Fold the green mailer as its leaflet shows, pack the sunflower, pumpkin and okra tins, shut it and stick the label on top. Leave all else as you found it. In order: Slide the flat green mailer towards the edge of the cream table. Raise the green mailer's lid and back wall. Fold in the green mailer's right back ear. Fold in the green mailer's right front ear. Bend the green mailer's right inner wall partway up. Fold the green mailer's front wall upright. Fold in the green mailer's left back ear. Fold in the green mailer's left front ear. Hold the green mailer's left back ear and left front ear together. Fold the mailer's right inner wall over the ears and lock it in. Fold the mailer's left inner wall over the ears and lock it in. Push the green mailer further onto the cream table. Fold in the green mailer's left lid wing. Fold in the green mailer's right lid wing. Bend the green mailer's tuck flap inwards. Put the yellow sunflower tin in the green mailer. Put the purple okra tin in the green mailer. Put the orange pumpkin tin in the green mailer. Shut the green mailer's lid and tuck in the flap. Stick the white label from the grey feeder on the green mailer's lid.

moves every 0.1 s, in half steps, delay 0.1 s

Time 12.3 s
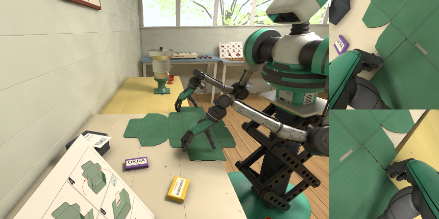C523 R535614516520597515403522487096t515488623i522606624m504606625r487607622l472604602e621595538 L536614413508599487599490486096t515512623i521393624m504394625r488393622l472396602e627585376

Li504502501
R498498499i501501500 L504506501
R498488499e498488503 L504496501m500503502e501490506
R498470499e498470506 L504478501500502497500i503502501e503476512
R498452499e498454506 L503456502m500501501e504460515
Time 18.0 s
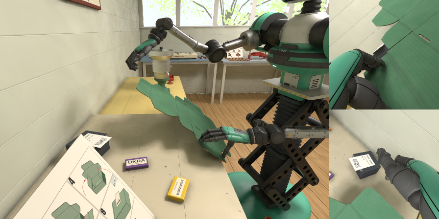C523 R478541448502598479406494466000t564596579i523580605m505584611r487578606l468569591e566529508 L549609407437577510575564485096t516513623i521399626m504393625r488393622l472396602e678573382

Lt498497501m500501500
R498502499 Lt498497501
Lm500501499
hold
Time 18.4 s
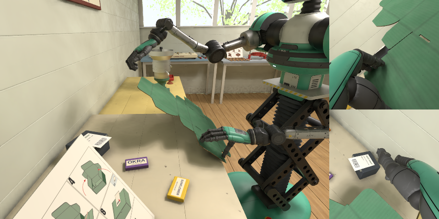C523 R478541449501598478406494467000t564596579i523580605m505584611r487578606l468569591e567529508 L549609407436576511575565486096t515513623i521399626m504393626r488393622l472396602e678573382

R496502499 Lt498497501
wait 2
R498502499 Lm501501500
hold
R497508498 Lt498496501
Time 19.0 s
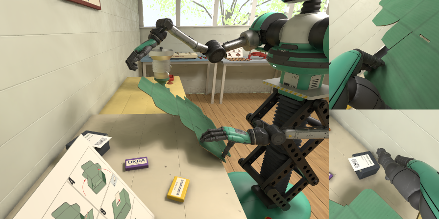C523 R478541449501598478406494467000t564596579i523580605m505584611r487578606l468569591e567529508 L549609407436576511575565486096t515513623i521399626m504394625r488393622l472396602e678573382

R490530497 Lm500501501
R481556496 Lm500500501
R478568496501498498500
R478566496
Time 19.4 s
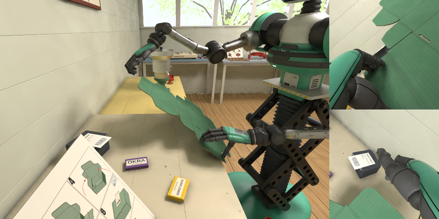C523 R476547448501598478406494467000t564596579i523580605m505584611r487578606l468569591e567530507 L549609407436576511575565486096t515512623i521399626m504394625r488393622l472396602e678573382

R478564496
R482560497500500500500 Lt498496501
R501542498
R523526499
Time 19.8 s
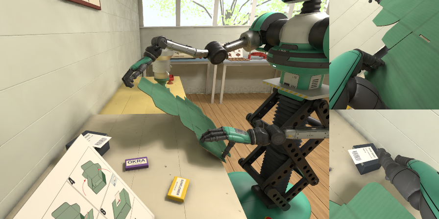C523 R472560448502598479406495466000t564596579i523580605m505584611r487578606l468569591e568530504 L549609407436576510575565486096t515513623i521399626m504394626r488393622l472396602e678573382

R534520500
R533516499 L494508498500500500500
R527502500 L488512499500500490500m499500499
R523488499499500502500 L483516500501502478500
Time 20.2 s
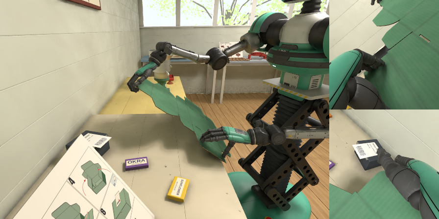C523 R479565448502598479406494466000t564596579i523580605m505584611r487578606l468569591e571539508 L549609407436576510575565486096t515512623i521399626m504394626r488393622l472396602e678573382

R517486500e504510522 L481518499500502473500
R514492498e502504521 L481522499500500473500m500499500
R508498499500500500500 L481524499500500473500
R507502497 L483528500499500470500t499495502m500499501
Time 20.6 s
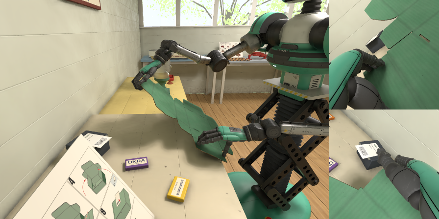C523 R483562448501598478406493466000t564596579i523580605m505584611r487578606l468569591e572542513 L547610407451586511585550486096t514513623i521399626m504394624r488393622l472396602e673573380

R507506497 L484530498499502470500
R507508497499498502500i501500500 L486534499501502471500t499494502
R507512500 L488536499501500471500t500494502m500498501
R508510499 L490538500502500470500t499493502
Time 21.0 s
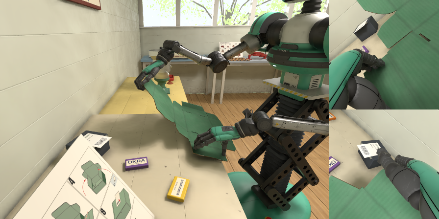C523 R486563448500598478406492466000t564596579i523581605m505584611r487578606l468569591e573544514 L545612407470595511594531486096t515514622i521399626m504395625r488393622l472396602e664573378

R511512498 L493542500501502468500t500493502m499497500
R512512497500500500500i500499500 L494544501499502470500t500492502m499496500
R514514498 L497546500501500471500
R514512498 L500548500502500474500t501491503
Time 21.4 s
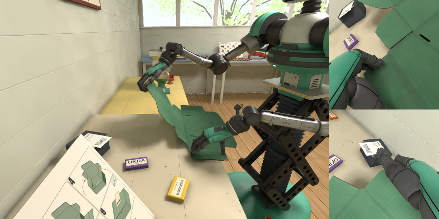C523 R489565448499597478407491466000t564596579i524581605m505584611r487578606l468569591e575547516 L544614407491599510598510486096t514515622i521399626m504395625r488393622l472396602e653572377

R507508497500500500500 L504544501502502484500t501490503m500496501
Lt501491503
Ri499499499 Lm500496503
Lt502493502
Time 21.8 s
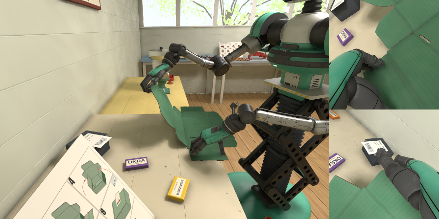C523 R492566448499597477407491466000t564596579i524581605m505584611r487578606l468569591e577550517 L544615407498599511599503486096t514512623i521399626m504394624r488393622l472396602e649571377

L504544501m500496503
hold
R491504499 L504544501501500486500
R487506498 Lm499495502
Ri501499500
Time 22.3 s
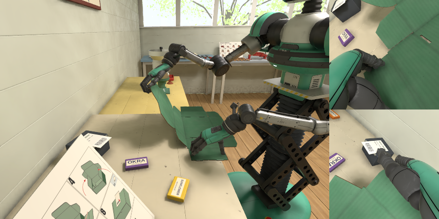C523 R491566448499597478407491466000t564596579i523581605m505584611r487578606l468569591e576549517 L544615407497599511599504486096t515512623i521399626m505394625r488393622l472396602e650572377

hold
hold
Ri500499500 Lt502492502m498494502
hold
hold
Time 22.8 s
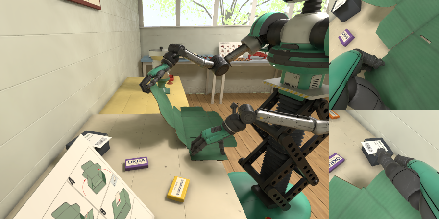C523 R491566448499597477407491466000t564596579i523580605m505584611r487578606l468569591e576549517 L544614407497599510599505486096t515512623i521398626m504395626r488393622l472396602e650572377

hold
hold
Lt502493502m498493501
Lt502494501m498493500
Lt502495501
Lt502496501
Lt503496501
hold
Lm499493501
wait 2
Lm498492500
hold
R514496498500500500500
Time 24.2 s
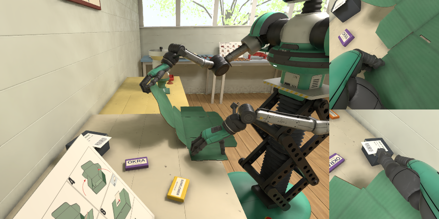C523 R491566448499597478407491466000t564596579i523580605m505584611r487578606l468569591e576549517 L544615407497599510599504486096t515512623i521398625m504394625r488393622l472396602e650572377

R553476499499500502500
R584464499499502502500 Lt503496501
R598464502499502502500
R599472500499500502500
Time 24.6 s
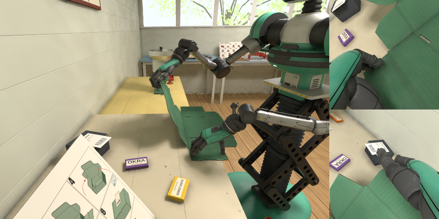C523 R504560448496597477406488467000t564596579i523580605m505584611r487578606l468569591e580554521 L544615407497599510599504486096t515512623i521398625m504394625r488393622l472396602e650572377

R600482498500498500500
R603490498501496498500 Lt504496501
R604498499502494497500
R602508499502490494500
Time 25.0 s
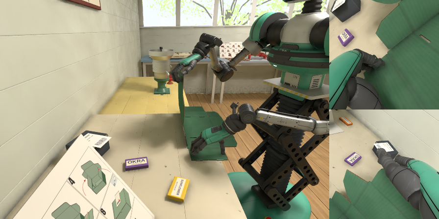C523 R527555448495597476407486466000t564596579i523580605m505584611r487578606l468569591e587560527 L544615407497599510599504486096t515512623i521398625m504394625r488393622l472396602e650572377

R600518501503486492500i499499499e533520529
R599528500504484491500
R595536502504484491500
R588548502504484491500
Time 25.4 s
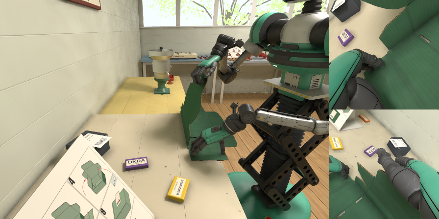C523 R551559449500597478410490457000t564596579i522580604m505584611r487578606l468569591e595565533 L544615407498599510599504485096t515512623i521398625m504394625r488393622l472396602e650572377

R575564502505484489500 Lm498492501
R558580502507484487500i501500501
R545594503508484486500
hold
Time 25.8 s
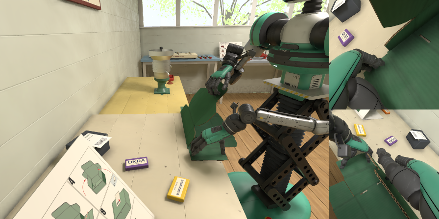C523 R567572450509598482415498447000t564596579i523580604m505584611r487578606l468569591e605569541 L544614407497599510599504485096t515512623i521398625m504394625r488393622l472396602e650572377

R482482497497504500500
R449428492494512508500 Lm498492500
R431420492494514508500
R416434493495514506500
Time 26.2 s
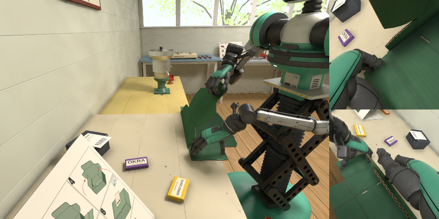C523 R564567450507598480414496449000t564596579i523580605m505584611r487578606l468569591e605569540 L544614407497599510599504486096t515512623i521398625m504394625r488393622l472396602e650572377

R403450494495516506500 Lt505497501
R394466493498516506500
R389478494498516506500
R383486494498514506500
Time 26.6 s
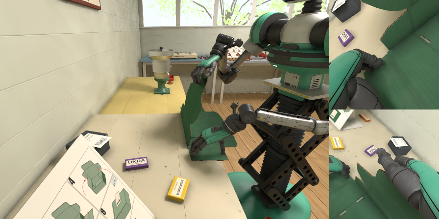C523 R545557449500597477409490459000t564596579i523580605m505584611r487578606l468569591e595565532 L544615407497599510599504485096t515512623i521398625m504394625r488393622l472396602e650572377

R382496496499512504500
R382506496499508502500 Lt505496501
R382516496
R384518497500502500500 Lm498491500
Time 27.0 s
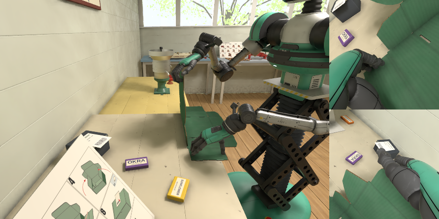C523 R522556448496597476407488466000t564596579i523580605m505584611r487578606l468569591e587560527 L544615407497599510599504485096t515512623i521397625m504394625r488393622l472396602e650572377

R384514500501502498500
R388498498
R395478498501500498500
R438462500 Lm497491500
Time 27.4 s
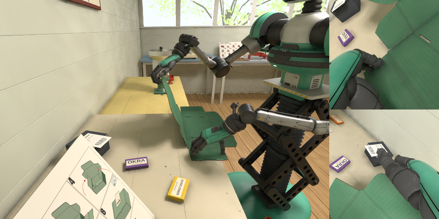C523 R500555448498597477406490466000t564596579i523580605m505584611r487578606l468569591e579552520 L544615407497599510599504485096t515512623i521397625m504394625r488393622l472396602e650572377

R506454499499502502500
R558454498499502504500
R580456499e511516525
R566466498
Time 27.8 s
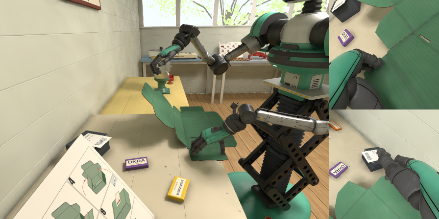C523 R505544448496597476406488467000t564596579i523580605m504584611r487578606l468569591e576548519 L544615407497599510599504485096t515511623i521397625m504393625r488393622l472396602e650572377

R530488497
Lt505497500
hold
R491506499
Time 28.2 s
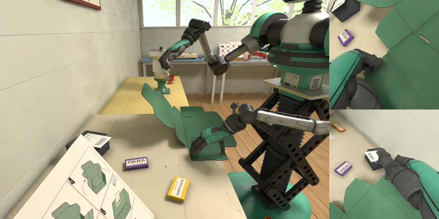C523 R512541448496597477406488467000t564596579i523580605m504584611r487578606l468569591e576549521 L544614407498599510599504485096t515512623i521397625m504393625r488393622l472396602e650572377

R491506499500500500500 Lt506497501
Lt506496501m498492500
Lt505496501
Lt504496501
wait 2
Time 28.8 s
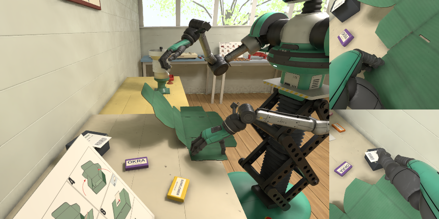C523 R512541448495597477406488467000t564596579i523580605m504584611r487578606l468569591e577550521 L544615407498599510599504485096t515512622i521396625m504393625r488393622l472396602e650572377

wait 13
Rt503497503i499501503m500499500
Rt512475517i498507512m500488496r500494498l500499500 Lm498493500
Rt504444535i495516518m500472485r501480491l502491497
Rt474418541i494520515m501465471r502468475l506478489
Rt446418528i494516506m502474470r503471467l508473476
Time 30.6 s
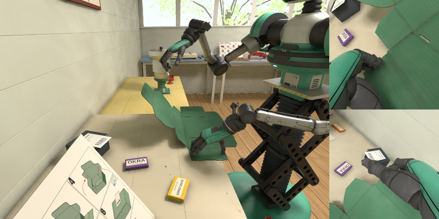C523 R512541448495597477406488467004t574559605i520594622m504563601r487564600l470563589e577550521 L544615407498599510599504485096t515512622i521396625m504393625r488393622l472396602e650572377

Rt451448511r502482475l506481476
Rt472471498r501494486l507491481
Rt490488497i500501500m500498497r501499494 Lm499493501
Rt493494498m500499498r500500495l502499496
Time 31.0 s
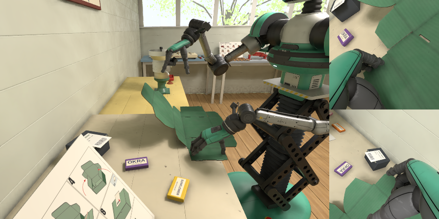C523 R512541448495597477406488467069t521491624i515605624m506545576r490541570l477539563e577550521 L544615407498599510599504485096t515512622i521396625m504393625r488393622l472396602e649572377

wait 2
Lm498493501
hold
L503540502
L503530502
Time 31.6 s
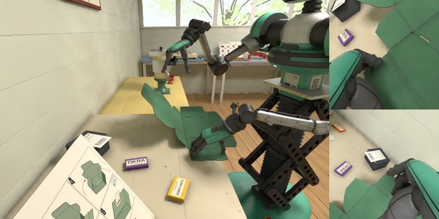C523 R512541448495597477406488467072t516488623i515604624m506544574r490540566l478539560e577550521 L544615407498599510599504486096t515512622i521396625m504393625r488393622l472396602e650572377

L502522501
L500514500
L500504500t499501500m499494500
L500496500t497503500m499497500
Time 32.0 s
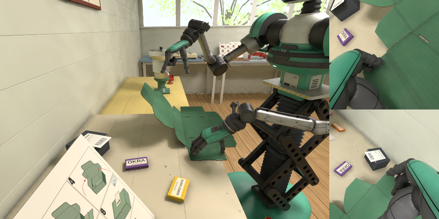C523 R511541448496597477406488467072t516488623i515604624m506544574r490540566l478539560e576550521 L544614407499599511599502486096t519509623i521396625m503389626r488393622l472396602e650572377

L499470502m500499500
L499436502t498502500m500501500
L500438500m501505500
Lt499500500m501505499
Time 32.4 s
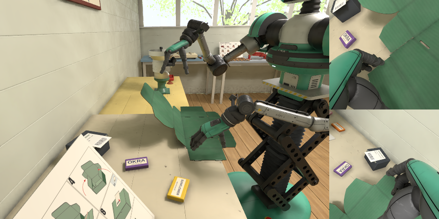C523 R511541448496597477406488467072t516488623i515604624m506544574r490540566l478539560e576550521 L544606407503599511599499486096t516512623i521396625m503388626r488393622l472396602e647571376

Lm501504499
L500502500m501502500
R500500500
hold
B499500499
B493501489
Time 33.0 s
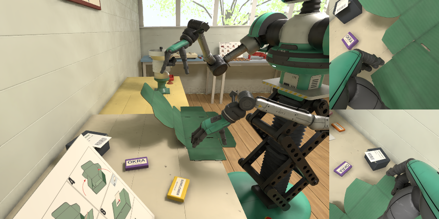C523 R511541448496597477406488467072t516488623i515604624m506544574r490540566l478539560e576549521 L544604407504599511599498486096t515512623i521396625m504394625r488393622l472396602e646570375

B483503472
B471504455
B464505445
B463506443
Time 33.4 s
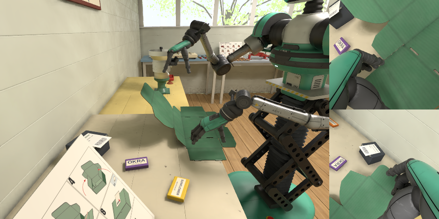C523 R515542459495597477404489474072t516488623i515604624m506544574r490540566l478539560e587549527 L546605416505599511598497479096t515512623i521396625m504394626r488393622l472396602e646570376

B467506449
B477504463
B490502482
hold
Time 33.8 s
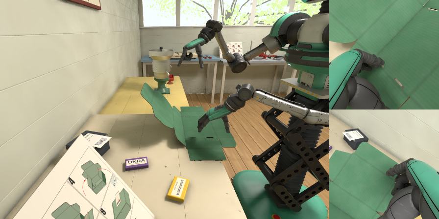C523 R533541480490597478402487488072t516488623i515604624m506544574r490540566l478539560e611550537 L556603433505599510593498465096t515512623i521396625m504394626r488393622l472396602e648570379

hold
hold
hold
hold
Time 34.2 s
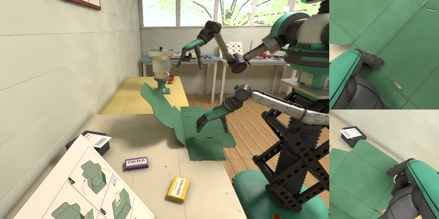C523 R531542481491597478401488489072t516488623i515604624m506544574r490540566l478539560e612550538 L554605434506599510593498464096t515512623i521396625m504394626r488393622l472396602e647570379

L503498500
hold
hold
hold
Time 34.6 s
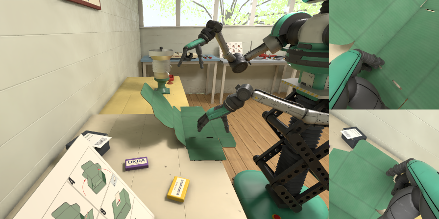C523 R532541481491597478401488489072t516488623i515604624m506544574r490540566l478539560e612550538 L555604434506599510593498464096t515512623i521396625m504394626r488393622l472396602e647570379

hold
hold
hold
hold
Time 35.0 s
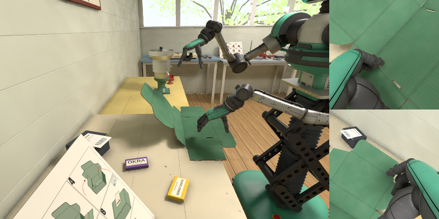C523 R532541481491597478401488489072t516488623i515604624m506544574r490540566l478539560e612550538 L555604434506599510593498464096t515512623i521396625m504394626r488393622l472396602e647570379

hold
hold
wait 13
R513518519497492498500 L495500506497506500500t500492502i500502501m500503500r500503500l500502501
R525538540492484497500 L491502513497512500500t500487502i500508501m500508500r500508500l500506503
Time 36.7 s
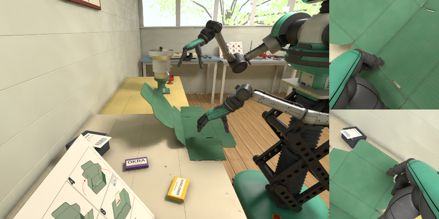C523 R532542481491597478401488488072t516488623i515604624m506544574r490540566l478539560e612550538 L555604434506599510593498464096t515512623i521396625m504394626r488393622l472396602e647570379

R531550552491480496500 L490502517496516499500t500484501i500511500m500511500r500512500l500508504
R531548552491480496500 L490502517496516499500t500489500i500511500m500511500r500512500
R526548549492482494500 L490502517497516500500t500491499i500509499m500512499r500512500l500504502
R522548545492486494500 L491504516497516500500t500489500i500511500m500512500r500512500l501507503
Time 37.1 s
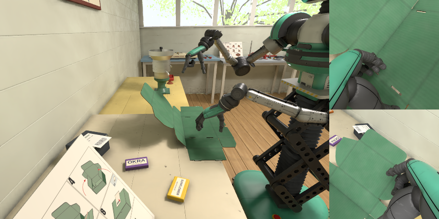C523 R538552491497596471404490475072t516488623i515604624m506544574r490540566l478539560e621556546 L553605437507600506588496453072t515495625i521409626m504406625r488407622l472404606e643569380

R514548542492492494500 L488502516494516501500t500486500i500511500m500512500r500512500l501512503
R505550541493496493500 L488502516494514501500t500488500i500512500m500512500r500512500l500516502
R496550536493502493500 L490502517497514500500t500501500i500506500r500507500l500510500
R488552533493506493500 L491502516497516500500t500494499i500505500m500502500r500506500l500507499
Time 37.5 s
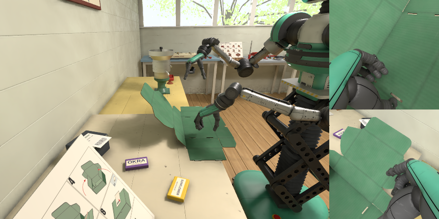C523 R541562500503594466405493470072t516488623i515604624m506544574r490540566l478539560e630560552 L551606440507600502583495444043t515481625i521423626m504422625r488422622l473419610e638568382

R485550531495508494500 L491504516496516499500t500501500m500501500r500502500l500501500
R485550531495510494500 L489504515496516499500t500497500i500503500m500504500r500503500l500504500
R485550531493510493500 L488502516497516500500t500493499i500505499m500503500
R485552531494510491500 L490502517496514502500t501480496i499512498m500506499
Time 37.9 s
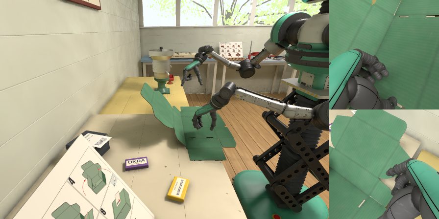C523 R538573507506592461403496477072t516488623i515604624m506544574r490540566l478539560e633562553 L548606443508600498575493435039t515480624i521427625m504426625r488426622l473424609e634566385

R485550531496510492500 L490502517496514499500t500498500i500502500m500501500
R485550531495510494500 L491502516496514499500t500506501i500496501
R484550533493510493500 L492506514497514500500t499511502
R484550533493510493500 L493510513497514500500
